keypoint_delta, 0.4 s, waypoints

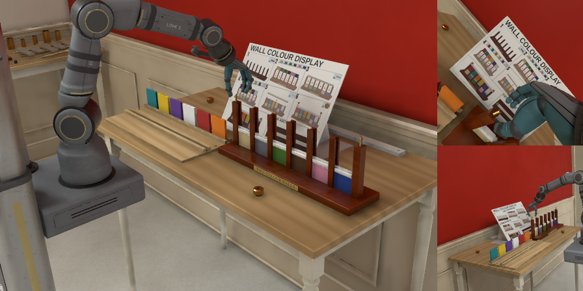R 33 486 1470, -1 100 -2, 78 2 63, 40, tips 13 13 105, 18 65 105, 4 66 105. Base. Camera 1461, -2 41 91, 100 5 0

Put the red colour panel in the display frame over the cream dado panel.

R408577614499501506500499505t500500500i500501500m499500500 B500500500
